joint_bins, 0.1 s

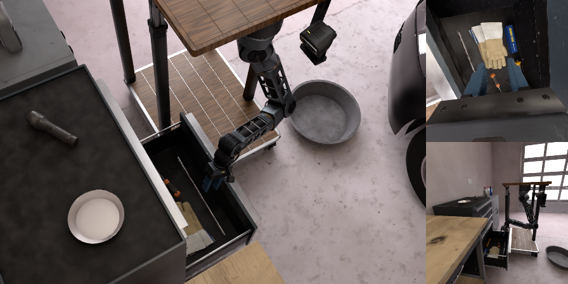R joints -65 28 129 133 162 84 -73, 546 -289 359, 20 -44 -88, -9 -90 43, 41. Torso joints 100. Camera 1046 -694 1984, -36 28 -89, 51 86 6

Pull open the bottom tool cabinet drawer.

146 136 124 127 130 127 113 102 128
